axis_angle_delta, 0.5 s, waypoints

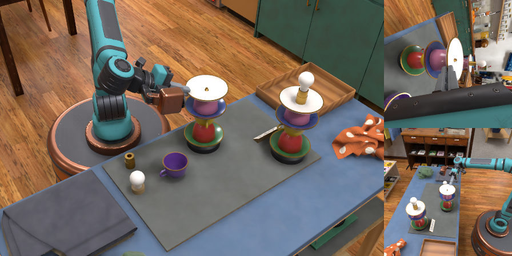R 617 64 243, 15 89 -44, 5 44 90, 3. Camera 1503 -449 1022, -63 39 -67, 50 87 3

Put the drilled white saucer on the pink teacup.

position: 0.0 0.0 -0.7; rotation: 0.99 -0.14 -0.01 0.2; gripper: 0.0
